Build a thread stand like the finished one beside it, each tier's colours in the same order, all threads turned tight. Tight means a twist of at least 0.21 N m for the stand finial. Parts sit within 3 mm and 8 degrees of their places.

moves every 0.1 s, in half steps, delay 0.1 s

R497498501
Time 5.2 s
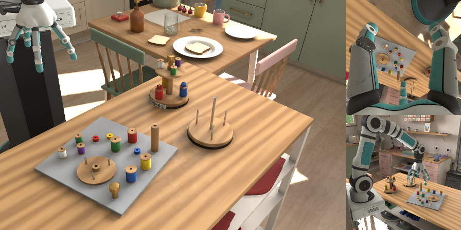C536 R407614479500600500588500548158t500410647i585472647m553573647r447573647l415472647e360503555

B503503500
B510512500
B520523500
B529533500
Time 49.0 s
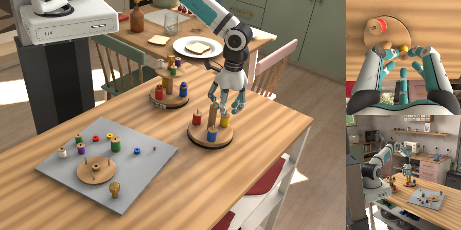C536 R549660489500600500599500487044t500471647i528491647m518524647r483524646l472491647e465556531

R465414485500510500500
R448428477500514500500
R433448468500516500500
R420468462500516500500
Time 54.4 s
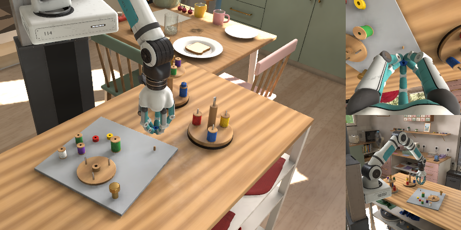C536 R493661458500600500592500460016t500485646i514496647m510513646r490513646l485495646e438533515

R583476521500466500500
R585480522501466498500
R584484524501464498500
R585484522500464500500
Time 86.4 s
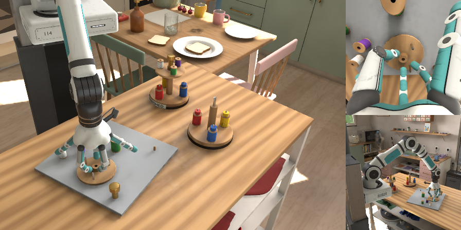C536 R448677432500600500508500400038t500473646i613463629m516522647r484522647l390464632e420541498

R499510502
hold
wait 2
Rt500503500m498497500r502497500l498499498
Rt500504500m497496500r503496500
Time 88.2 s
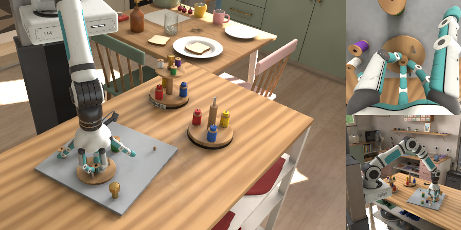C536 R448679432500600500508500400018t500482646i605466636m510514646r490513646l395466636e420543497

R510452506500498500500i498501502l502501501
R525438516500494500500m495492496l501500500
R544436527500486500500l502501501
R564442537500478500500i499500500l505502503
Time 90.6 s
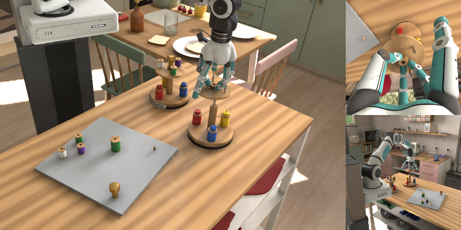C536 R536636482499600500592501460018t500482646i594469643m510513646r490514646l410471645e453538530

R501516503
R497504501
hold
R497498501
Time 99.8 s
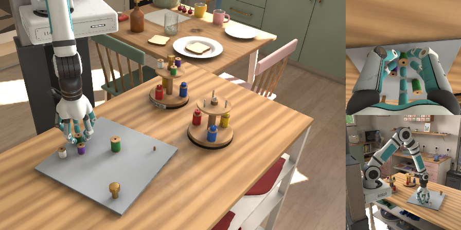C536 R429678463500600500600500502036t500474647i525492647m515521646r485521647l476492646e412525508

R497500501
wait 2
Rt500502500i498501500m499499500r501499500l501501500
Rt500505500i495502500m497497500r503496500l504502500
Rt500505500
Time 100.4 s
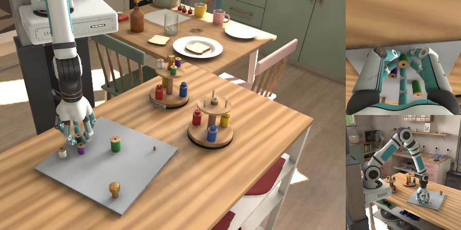C536 R429679463500600500600500502035t500474647i525492647m515520646r485521647l476492646e412526508

Rt500505500i495501500m497496500r503496500l505501500
Rt500505500i495501500m497496500r504496500l505501500
Rt500505500i495501500m497496500r503496500l505501500
Rt500505500i495502500m497496500r504495500l505502500
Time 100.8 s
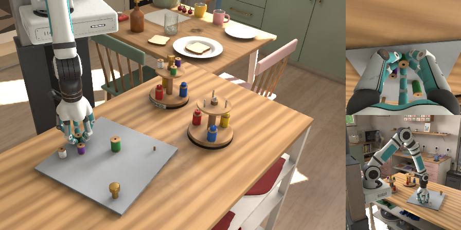C536 R429679463500600500600500502024t500481647i519494647m512517647r488516647l481493647e412526508

Rt500500499i499501500m500500499r501499500l505502500
Rt500503498i495502497m497496498r503495497l504502498
Rt500508496i489503494m494491494r507490493l509503494
Rt500512494i484505490m490487491r510486490l514504491
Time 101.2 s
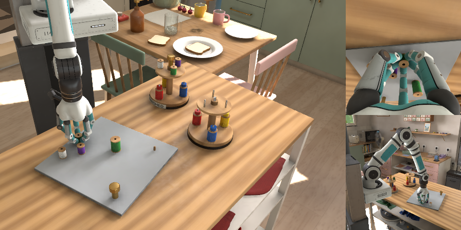C536 R429679463500600500600500502021t500482647i517495647m511515647r489515648l484495647e412525508

Rm490487491l514505491
R499496502i484505491r510487491
R502480501m491488492
R506458501l514504492
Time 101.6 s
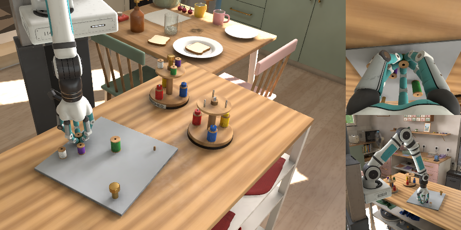C536 R429678463500600500600500502019t500483646i516495646m511514646r490514647l484495646e412525508

R525440506500498500500
R547434508500494500500
R573438512500488500500
R590448514500484500500
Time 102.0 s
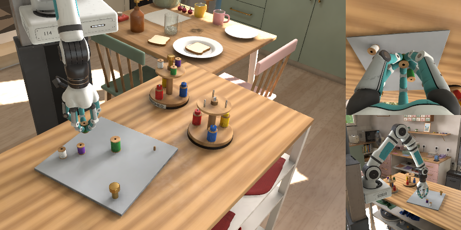C536 R436666464500600500600500505019t500483646i516495646m511514646r490514647l484495646e412519515

R601456516500484500500
R604460515501484498500
R603460517501482498500
R601462516501482498500i485504491r511488491
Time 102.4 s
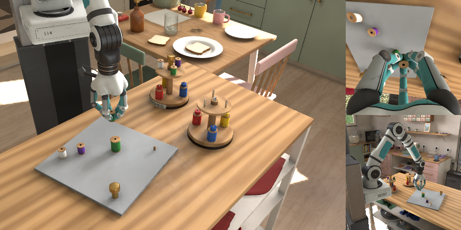C536 R459656467500600500598500518019t500483646i516495646m511514646r490514647l484495646e420517523

R601462516501484498500
R602462514501484498500
R602462514501482498500
R601462516500482500500
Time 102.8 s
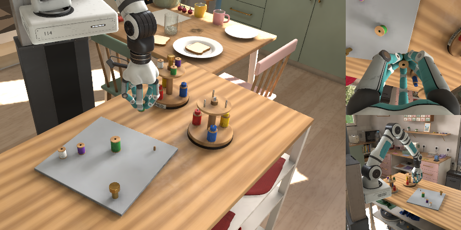C536 R482648471500600500595500530019t500483646i516495646m511514646r490514647l484495646e427518526

R601462516500484500500
R603462517499484497500
R601462516499482497500
R599462515501482498500
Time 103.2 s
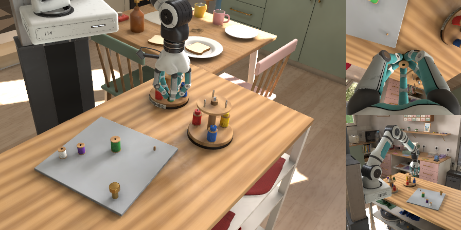C536 R505640474500600500591500542019t500483646i516495646m511514646r490514647l484495646e436522529

R590468514501486498500
R581476513500490500500
R564494511m490489492
R545510507499498497500
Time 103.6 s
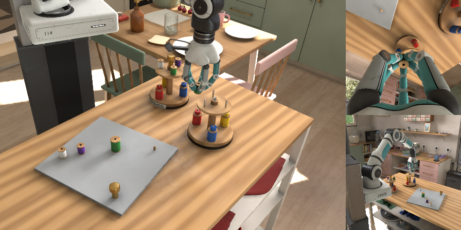C536 R524635477499600500586501551019t500483646i516495646m511514646r490514647l484495646e446530529

R522522502499498497500
R506522501
R499514502
hold
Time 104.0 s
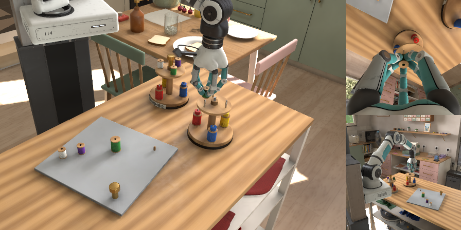C536 R529639477500600500586500552019t500483646i516495646m511514646r490514647l484495646e450535528

hold
hold
R496500502
R497504505
R497510505
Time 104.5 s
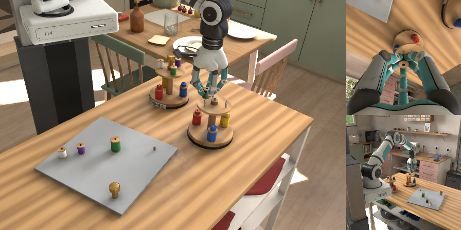C536 R529640478500600500586500552019t500483646i516495646m511514646r490514647l484495646e450535528

R496514502
R497514501
R497510501
hold
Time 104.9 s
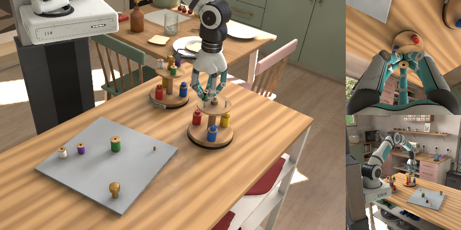C536 R529642478500600500586500552019t500483646i516495646m511514646r490514647l484495646e451536528

hold
R497498501i485504492r512488491l514503492
R497492501
R497488501
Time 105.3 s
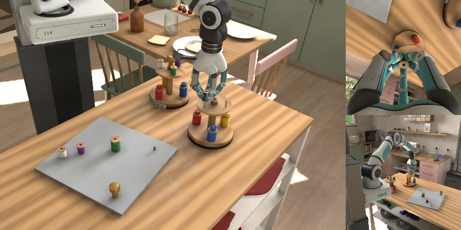C536 R529642478500600500586500552019t500483646i516495646m511514646r490514647l484495646e451536528

R496486502
R494490501
hold
hold
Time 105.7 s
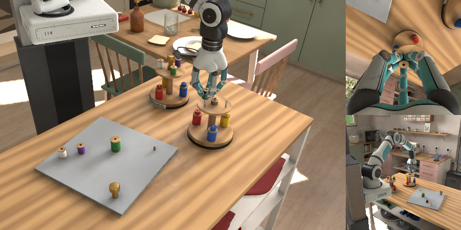C536 R529641478500600500586500552019t500483646i516495646m511514646r490514647l484495646e450535528

hold
R499496502
R500498500
R499504502
R497510501
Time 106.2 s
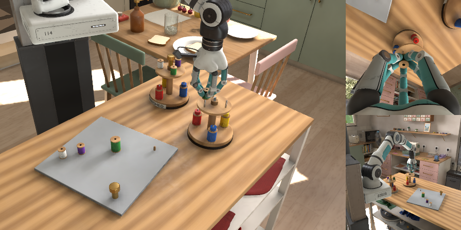C536 R529641478500600500586500552019t500483646i516495646m511514646r490514647l484495646e451535528

R497510501
R497508501
hold
hold
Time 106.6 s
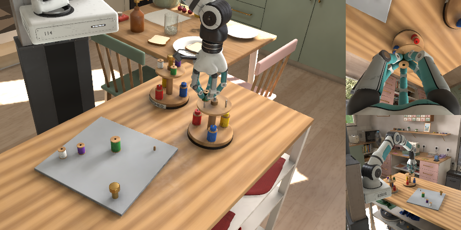C536 R529642478500600500586500552018t500483646i516495646m511514646r490514647l485495646e451536528

hold
hold
R498502499
hold
R500504500
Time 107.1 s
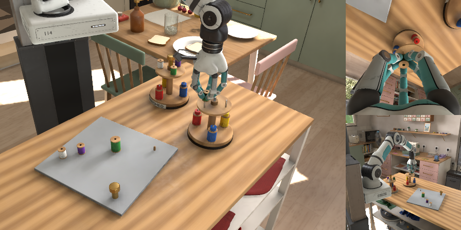C536 R529642478500600500586500552018t500483646i516495646m511514646r490514647l485495646e451537528

R500502504
R499502506
R497502505
R494502506
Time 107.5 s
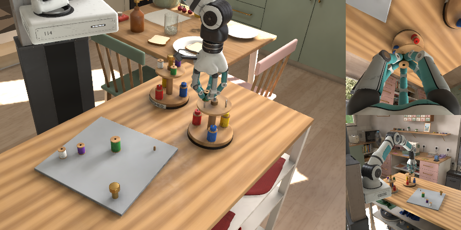C536 R530643478500600500586500552018t500483646i516495646m511514646r490514647l485495646e451537528

R492502505
R493502500
R494502499
R495504497
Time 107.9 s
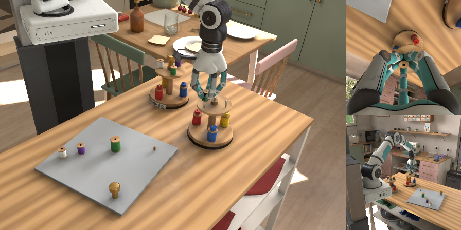C536 R529642478500600500586500552019t500483646i516495646m511514646r490514647l485495646e451536528

R496502495t501510494r511487490
R499502497t501510494
R500504500t501510495m489490493
R501502503
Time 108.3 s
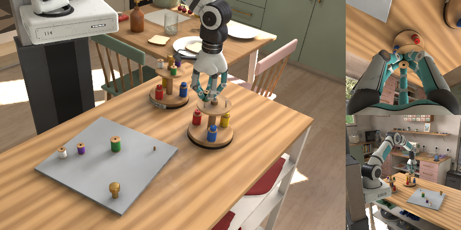C536 R529643477500600500586500552018t500483646i516495646m511514646r490514646l485495646e451537528

R500502504
R497504505
R495504504
R496508502
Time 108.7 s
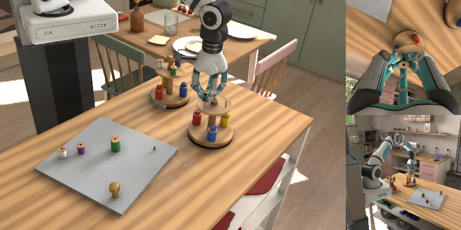C536 R529643478500600500586500552018t500483646i516495646m510515646r490514646l485494646e451537528

R496512502
R496512502t501510495m490489492l513503493
hold
hold
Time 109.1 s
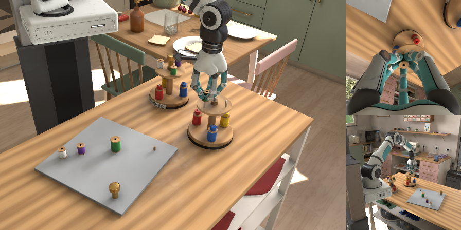C536 R529643478500600500586500552018t500483646i516495646m510515646r490514646l485494646e451537528

R494520501
R494530501
R493534500t500511494i484505491m491487492r509487491l513505492
R496526500
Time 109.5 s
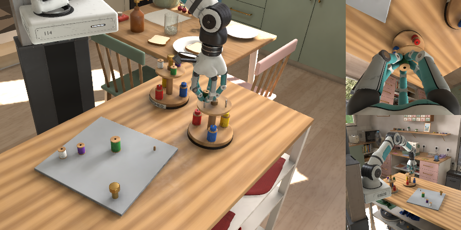C536 R529646478500600500586500552018t500483646i517496647m510515646r490513646l485494646e452538528

R494512501i483503491r511489492l512506493
Rt500510495i483501491r513491493
R497498501i492502495m495493495r506493496
Rm497497498l504502498
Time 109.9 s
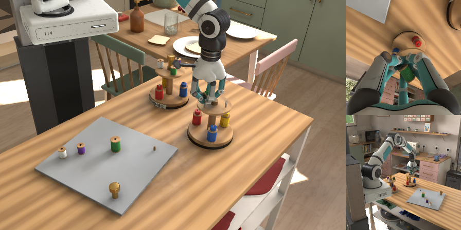C536 R529649478500600500586500552001t500491642i508497642m505507642r495506642l492497642e452539527

Rm497497498r503495496
hold
hold
Rt500502499i496502497m498498498r503496497l503501498
R497498501500502500500t500501499i499501499m500499499r501499499l501500499
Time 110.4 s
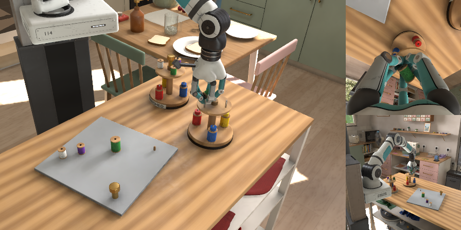C536 R529648477500600500586500552000t500491642i508497642m504506641r495506642l493497642e452539527

Rt500499500i501500500m501500500r500501500l499500500
Rm500501500
Rt500499500i501500500m500501500r499501500l499500500
Rt500499500m501501500r499501500l499500500
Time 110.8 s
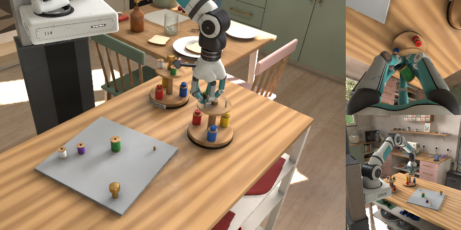C536 R529648477500600500586500551002t500490643i509497642m505506642r495507642l492497642e452539527

Rt500497500i503499500m502503500r498503500l497499500
R496492502500498500500t500491502i510497502m506508502r494508502l490497502
R494478501t500488502i513496503m508511503r493511503l487496503
R493464500t500489503i512497503m507510504r493510503l488497504
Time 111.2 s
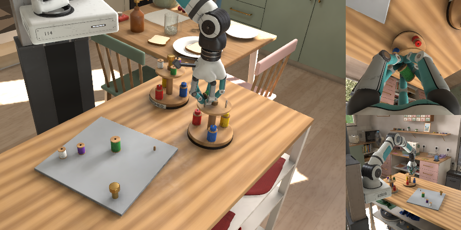C536 R529648478500600500586500551009t500486643i512496643m507509642r493510643l488496642e452539527

R477458495500502500500t500493502i508498502m505507503r495507502l492498503
R460462489500506500500i504499502r497504502l495499502
R433478482501512498500m501502501l498499501
R413498477500516500500m501502501
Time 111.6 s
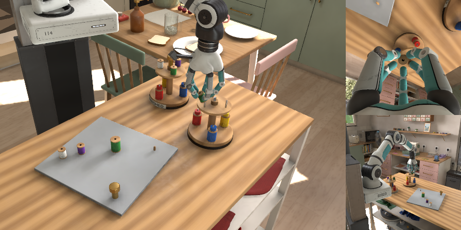C536 R525641476500600500587500550033t500475646i524492646m514519646r486520646l477492646e448533528

R401512474500520500500
R398522474500524500500
R396526473500524500500t500499500
R396526473500524500500
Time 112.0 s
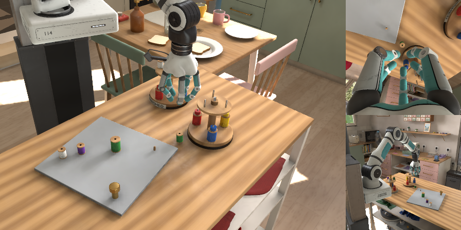C536 R505643471501600500593499537035t500475646i525492647m515521646r485521647l476492646e438525526

R396524473500524500500
R396526473499524502500
R396526473499524502500
R395526475502524501500
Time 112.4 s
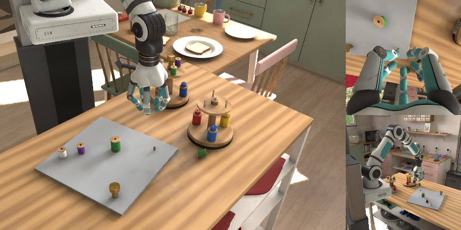C536 R483649465501600500598499519036t500474646i525492647m515521646r485521647l476492646e429521524

R396526473500524500500
R398526472499524502500
R396526473499524502500
R398526474500524500500
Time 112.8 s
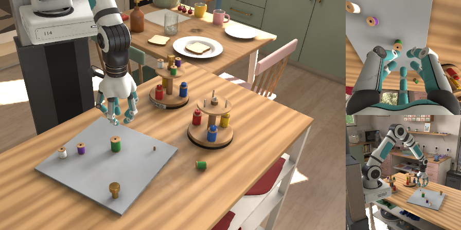C536 R460655459501600500600499501036t500474646i525492647m515521646r485521647l476492646e421520519

R403526475500522500500
R410530477499518502500
R428536483499512502500
R451540488499508502500
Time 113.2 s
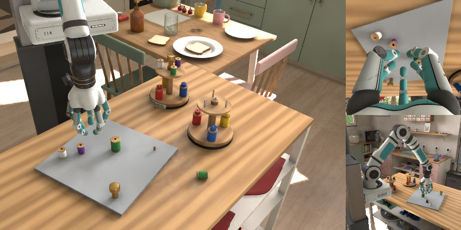C536 R440661453501600500599500485036t500474646i525492647m515521646r485521647l476492646e413521514

R475538494
R491528499
R497514501
hold
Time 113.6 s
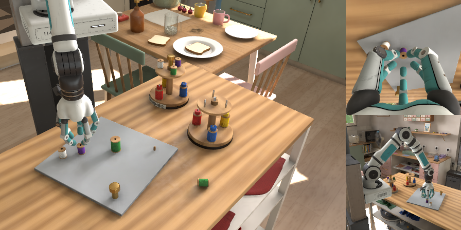C536 R433670451500600500598500481036t500474646i525492647m515521646r485521647l476492646e412525508

hold
hold
hold
hold
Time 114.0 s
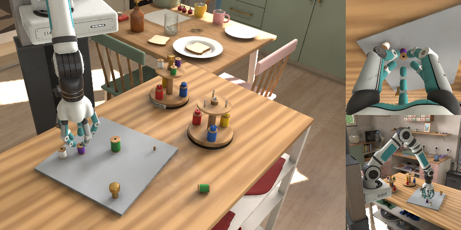C536 R433670451500600500598500481036t500474646i525492647m515521646r485521647l476492646e412525508

R499500502
hold
hold
R499498502
